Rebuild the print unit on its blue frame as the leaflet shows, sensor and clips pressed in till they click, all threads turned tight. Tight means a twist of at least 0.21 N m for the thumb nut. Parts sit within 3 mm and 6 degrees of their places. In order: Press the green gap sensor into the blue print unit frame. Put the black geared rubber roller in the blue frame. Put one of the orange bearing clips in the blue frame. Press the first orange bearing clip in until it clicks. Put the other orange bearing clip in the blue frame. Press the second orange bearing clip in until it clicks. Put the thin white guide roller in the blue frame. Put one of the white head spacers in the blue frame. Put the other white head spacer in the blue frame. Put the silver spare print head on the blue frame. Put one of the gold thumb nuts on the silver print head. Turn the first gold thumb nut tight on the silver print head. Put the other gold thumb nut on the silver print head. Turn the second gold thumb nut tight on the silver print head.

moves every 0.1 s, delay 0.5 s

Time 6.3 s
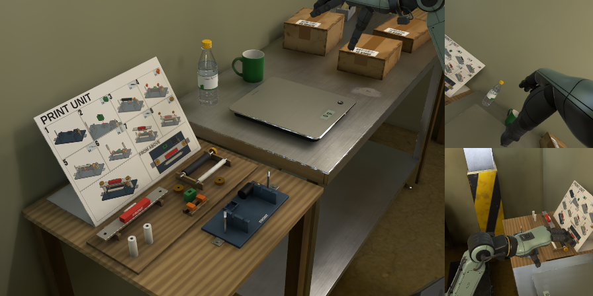C534 R574627585449582526427443537115t519487648i527625649m505626650r484626645e674666539

B500500564
B500500562
B500500559
B500500555
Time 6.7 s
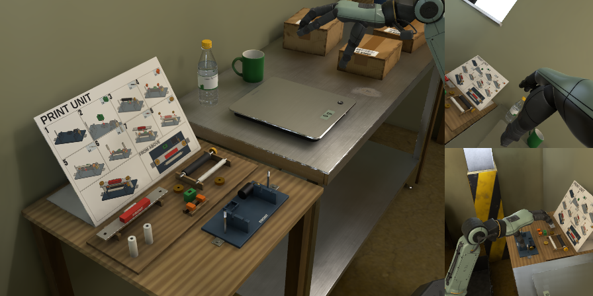C534 R562627553444582515421443521115t519487648i527625649m505626650r484626645e669666529

B500500552
B500500547
B500500542
R500500501 B500500537
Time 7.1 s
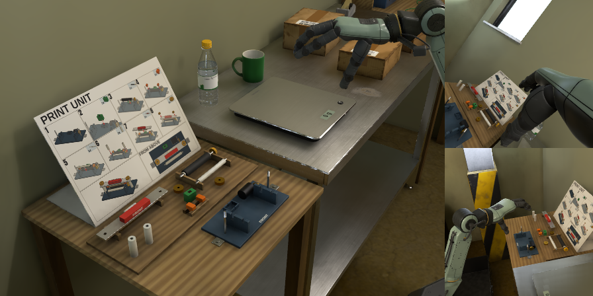C534 R557627522443582504418442505115t519487648i527625649m505626650r484626645e667666519

B500500532
B500500526
B500500520
R500499501 B500500514
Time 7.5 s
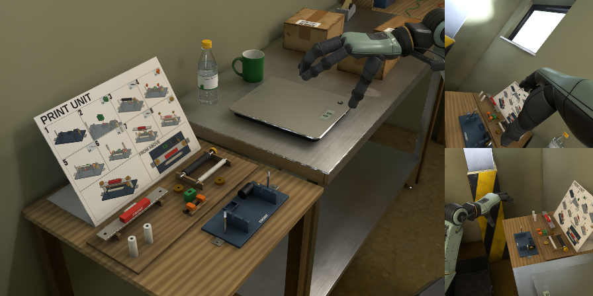C534 R558627497443582495419442492115t519487648i527625649m505626650r484626645e667666510

B500500507
R500500501 B502500502
B509500500
B519500499
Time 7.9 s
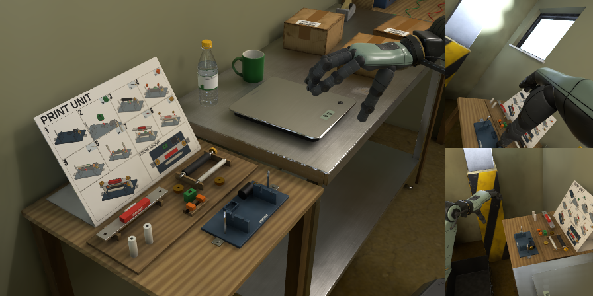C534 R560627482443582489420442484115t519487648i527625649m505626650r484626645e667666505

B530500499
B539500500
B546500500
B551500500
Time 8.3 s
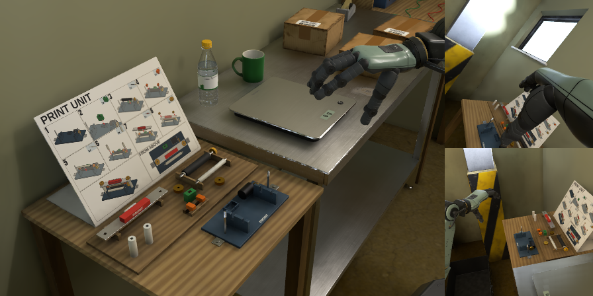C534 R560627479444582488420442483115t519487648i527625649m505626650r484626645e667666504

B555500500
B557500500
B556500500
B553500500
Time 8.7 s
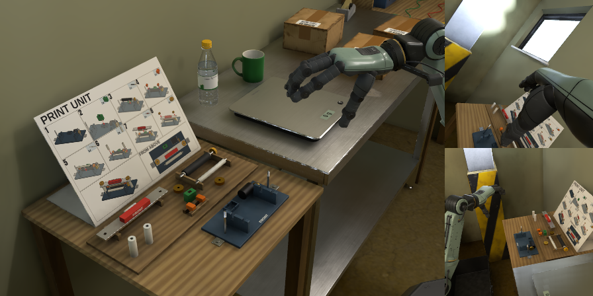C534 R546627476444582488420442483115t519487648i527625649m505626650r484626645e655666501

B548500500
B542500500
B534500500
B525500500
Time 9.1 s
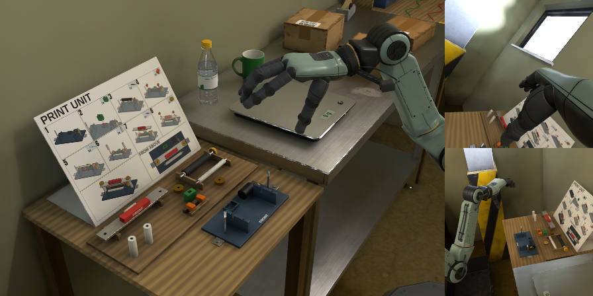C534 R522627471444582488420442483115t519487648i527625649m505626650r484626645e632666496

B514500500
hold
hold
hold
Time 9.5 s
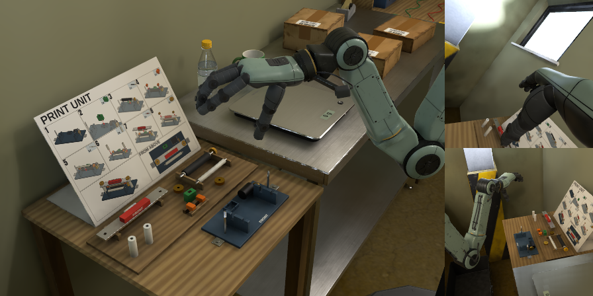C534 R501628466444582488420443483115t519487648i527625649m505626650r484626645e610666491

hold
hold
hold
hold
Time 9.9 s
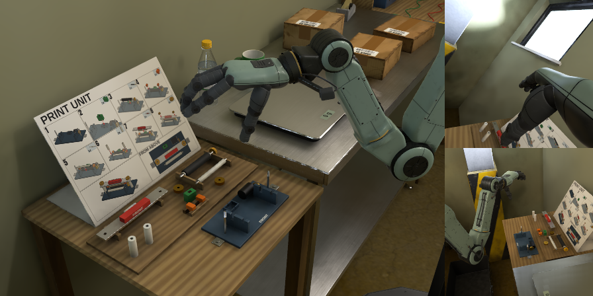C534 R496628465444582488420443483115t519487648i527625649m505626650r484626645e603666490

hold
hold
hold
hold
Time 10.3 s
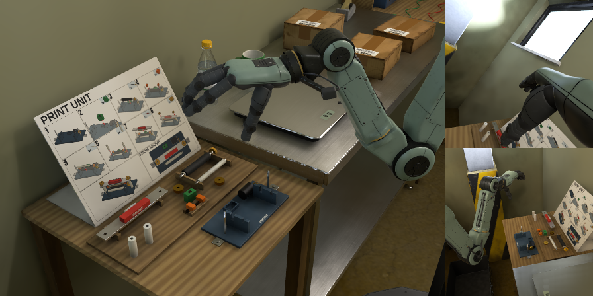C534 R496628465444582488420443483115t519487648i527625649m505626650r484626645e604666490

Ri498500500m500485500r500494501
Ri495500500m500453488r500468498
Ri494500499m502434460r501430472
Ri495500499m503448444r502433442
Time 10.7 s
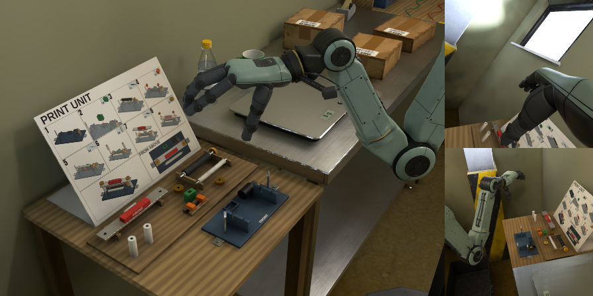C534 R497627465444582488420442483115t519487648i527625649m505626650r484626645e604666490

Rm503476456r506464443
Rm501495479r502494467
Rm500499494r500499488
Rr500499495
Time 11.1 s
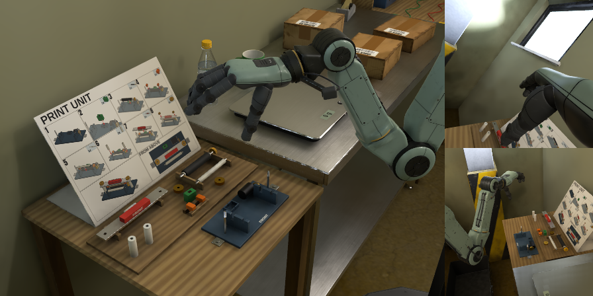C534 R497627465444582488420442483101t519487648i524625649m505590643r483603645e604666490

R500500501t500501500i499494502
R502506508501500500500t500504501i499489502
R504513518502499500500t500507501i500486501r500500499
R506520527503498500500t500509501i500488500
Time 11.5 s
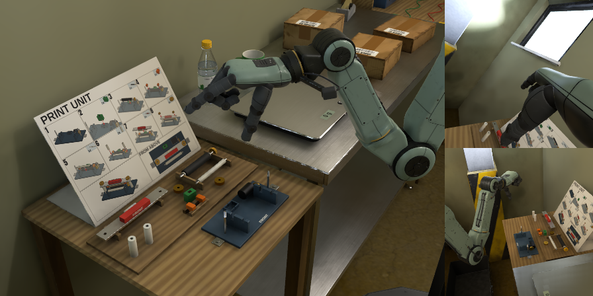C534 R497627465444582488420442483083t520487648i520625648m508553591r486550584e604666490

R508526533505497501500t500511500i500490500
R508531534506497501500t500511500i500495500
R507533532507497500500t500511500i500496500
R506536528508497500500t499503500i500496500
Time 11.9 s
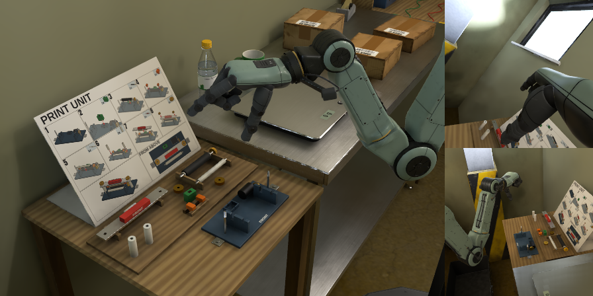C534 R497629468444582489420443482076t520490648i519616650m508552590r486548580e605667491

R506538526507497500500t500513500i501484499m500500497r500500498
R505540523506497500500t500501500i500499500m500500499r501500500
R505540520506498501500t500501500i500504500r500500501
R504534515505499501500m500500502r500500501
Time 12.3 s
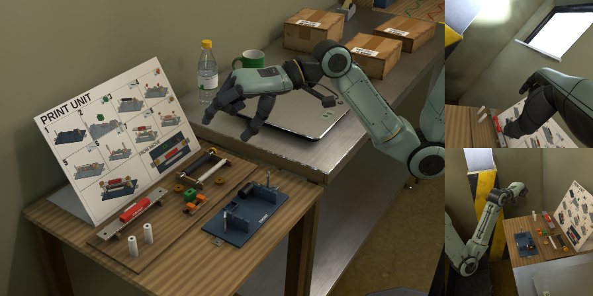C534 R501641482443582493422444474056t520503649i519604650m508552590r486548580e616670495

R502526509503499500500m500500501
R501516504
R500508502501500500500
hold
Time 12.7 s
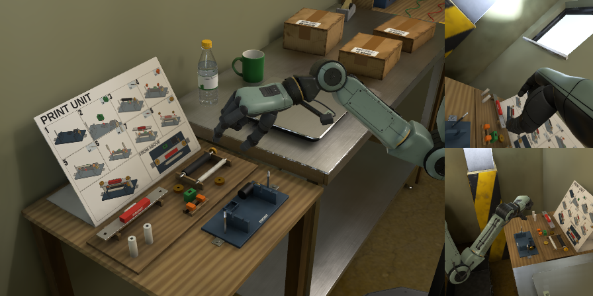C534 R503659494443582498424446464044t520511649i520597650m508552588r487548579e628671496

hold
hold
hold
R500500500
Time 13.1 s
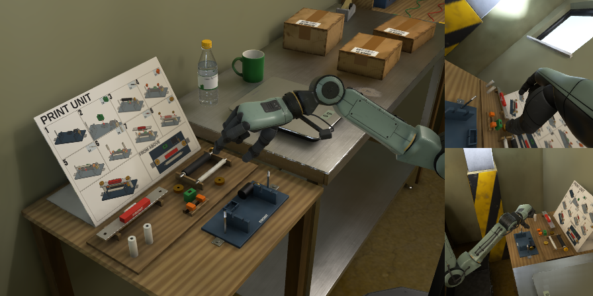C534 R504668497442582501424447461049t519509649i520602650m508552590r487548580e634671495

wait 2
R489505503501498496500t500503500i500497500
R478510506501495491500t500506500i500493500
R472512508502493488500t500509500i500490500
R472514508502492486500t500511500i500490500
R474513507502492485500t500509500i500495500
R477512506502492484500t500503500i500496500
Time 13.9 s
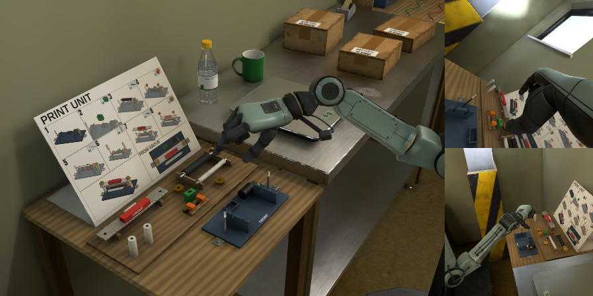C534 R504669498443582501424447461049t519509649i520602650m508552590r487548580e635671495

R478514505502492484500t500499500i500499500
R478516505503492485500t501507499i501491499m500500499r500500499
R479519505503492486500t500501500i500499500m500501500r500499500
R480521505502492486500t500505499i500496499m500501500r500500499
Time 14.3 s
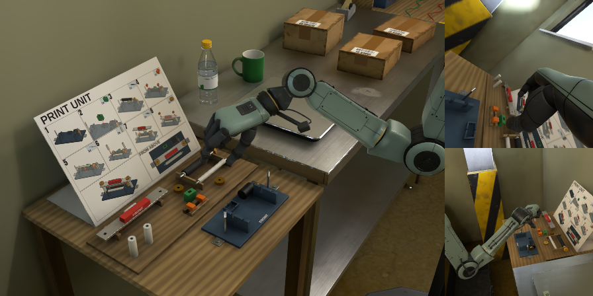C534 R495674500455589499421460453037t519517649i520593650m508552590r487548580e615669500

R484520504501493488500t500498500i499504500m500500501r500500501
R489517503501496492500
R494511501501498496500
R497504500
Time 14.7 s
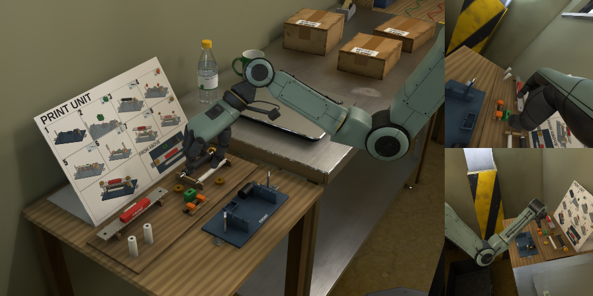C534 R484682503481598498421483441028t520523649i520588650m508552589r487549579e593662506

R499501500
hold
hold
hold
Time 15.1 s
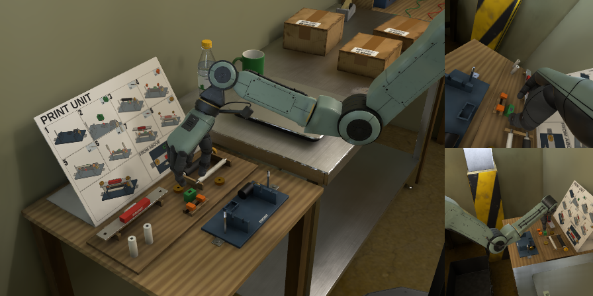C534 R477691505499600499426499433026t520525648i520588649m508552590r487548580e578653509

hold
R499508501500499500500
R497516502
R497518501
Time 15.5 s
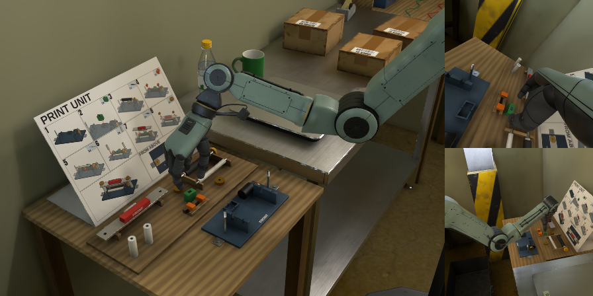C534 R477693505500600500426500432028t520524648i520589649m508552590r487548580e577653509

R498516501
R500513500
R501510500
R500506500
hold
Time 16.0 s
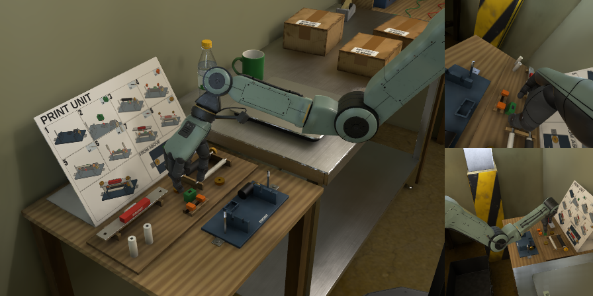C534 R476696505500600500427500432028t520524648i520589649m508552590r487548580e577652509

hold
Rt500502500
Rt500505500i500496500
Rt500509500i501493500
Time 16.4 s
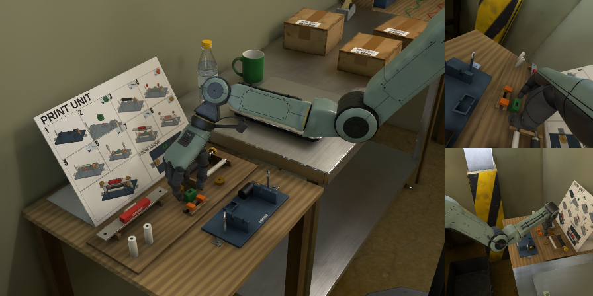C534 R476703505500600500427500432028t520524648i520589649m508552590r487548580e577653509

Rt500511500i501490500
Rt500510500i501490500
Rt500503500i501491500
Rt500502499i500497499m500500499r500500499
Rt501512496i501489496m500500497r500500497
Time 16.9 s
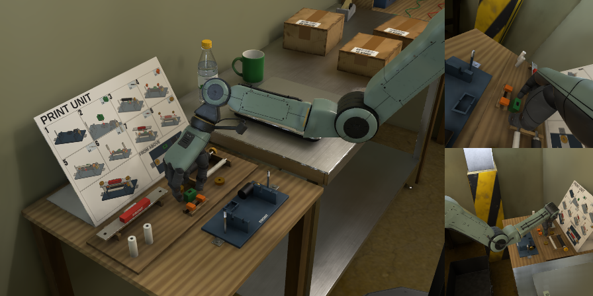C534 R476703506500600500427500432025t520526648i520588649m508552590r487548580e577653509

Rt502523492i503481493m500499496r500500496
Rt502524492i503479493m500500496r500500496
Rt502524493i504478493m500500496r500500496
Rt502523493m500500496r500500497
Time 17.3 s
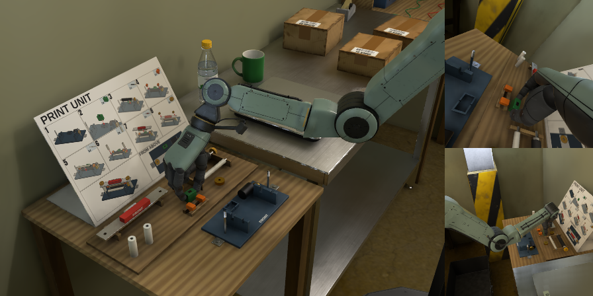C534 R476703506500600500427500432013t520534649i521580650m508552590r487548580e577653509

Rm500500496r500500497
Ri503477493m500500496r500501497
hold
R501497499m500500496r500501497
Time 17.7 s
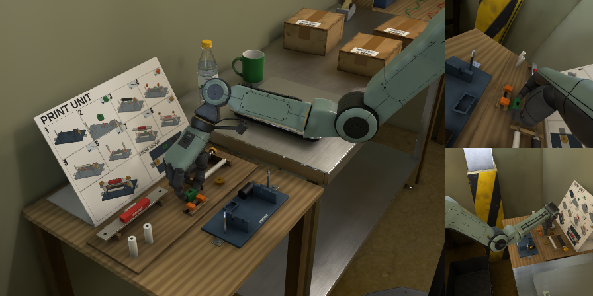C534 R476703506500600500427500432010t520536648i521579649m508552586r487548576e577653509

R503487499499499500500
R507478498497498499500m500501497r500501498
R523477495492496498500
R539483490488494498500m500502499r500502499
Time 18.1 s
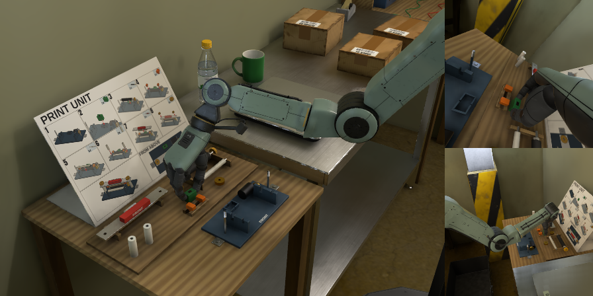C534 R476703506500600500427500432011t520536648i521579649m508552581r487549572e577653509

R547494488487493497500
R546503488487493497500
R535513491489495497500
R521518494493497497500
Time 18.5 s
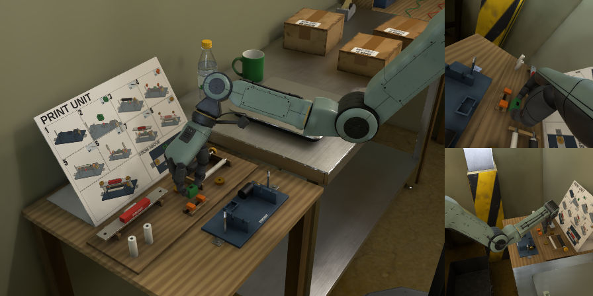C534 R477698505500600498428499431011t520536648i521579650m508553577r487550569e578653510

R510512497
R503504499499499499500
hold
hold
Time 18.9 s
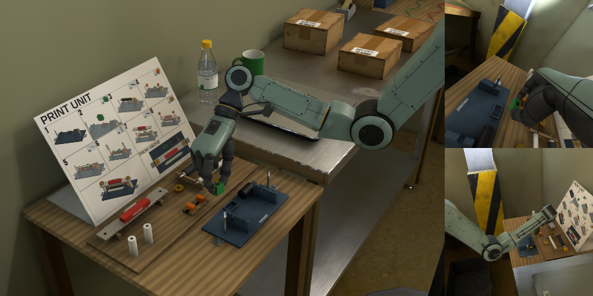C534 R496694500504598480435487425012t520536648i521579650m508554576r487552568e590660510

hold
R500502499499502501500
R500504499498504502500
R500505499
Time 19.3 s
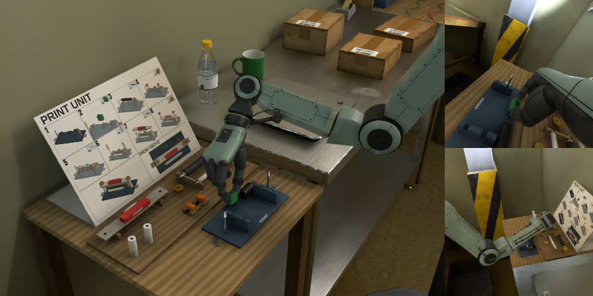C534 R502698498507596474437484424012t520536648i521579650m508554576r487552568e593661510

R500504500
R499502502
R499501503
R499501504
